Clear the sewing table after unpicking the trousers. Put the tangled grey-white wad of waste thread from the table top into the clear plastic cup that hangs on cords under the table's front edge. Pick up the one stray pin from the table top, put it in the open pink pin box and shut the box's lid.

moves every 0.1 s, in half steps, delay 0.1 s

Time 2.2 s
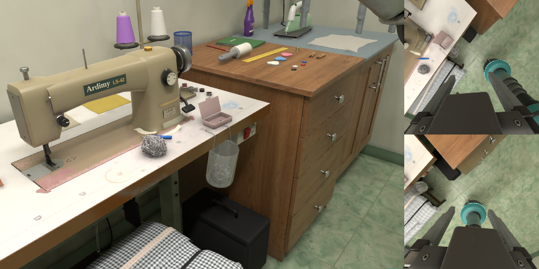C528 R615544487500600500600500508080e678493466 L547537464499600500600501509080e529484399

hold
L485510494503496500500
L460526487505488503500
L436542480508482504500
L423552476509478505500
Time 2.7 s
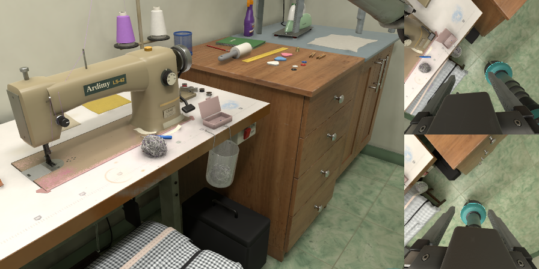C528 R615544487500600500600500508080e678493466 L541541462498600502599502515080e527488396

L435546479508482504500
L461528488505488503500
L476516494503492503500
L478514492501494504500
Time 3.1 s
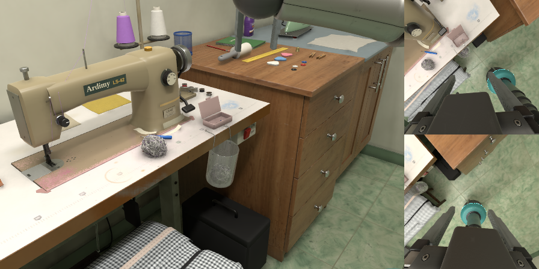C528 R615544487500600500600500508080e678493466 L528550458495600508596502527080e520511390

Re500500500 L481514495503496503500e495586519
Re500500500 L482514494501496502500e499560508
Re500500500 L478516490501492502500e500534494
L477514491503492503500e501526489
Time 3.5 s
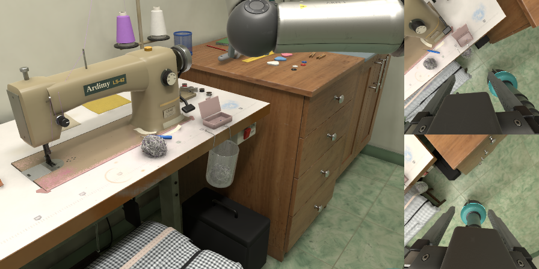C528 R615544487500600500600500508080e678493466 L524553457494599510595503531080e519525392

L468520490504492502500e504540489
L445536484508484504500e509562479
L421552475509476505500e513568466
L413560468509474505500e515556453
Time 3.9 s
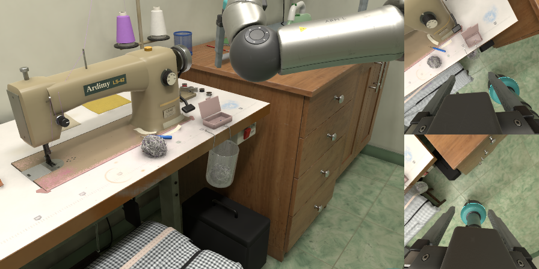C528 R615544487500600500600500508080e678494466 L512560453490599514590503542080e521537387

L413558471511476507500e514536449
L413556471512476508500e514524452
L413556471511474507500
L414556473511474507500
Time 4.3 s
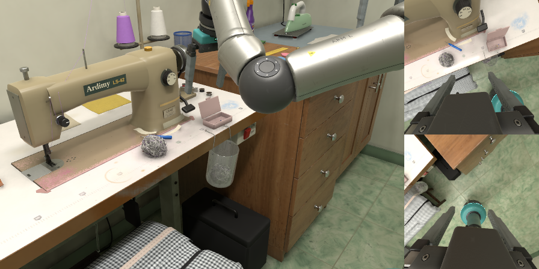C528 R615544487500600500600500508080e678493466 L493573446482597519581503559080e524544377

L416556474511476507500
L417554476511476507500
L424550478511478507500
L439540481509482505500
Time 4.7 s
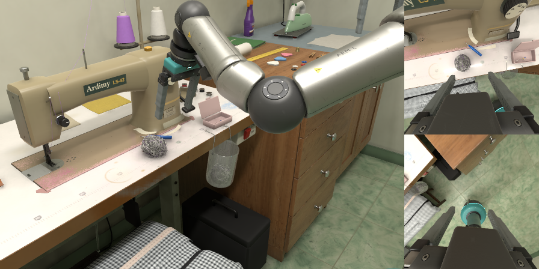C528 R615544487500600500600500508080e678493466 L475584440474594523569501573080e527550374

L458526488505488503500
L481512495
L496502501501498502500
L501500502
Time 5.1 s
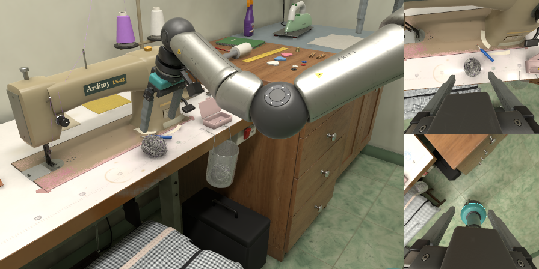C528 R615544487500600500600500508080e678493466 L469588438472593524565500576080e528551374

hold
L498508504
L492530509e498496501
L488548513
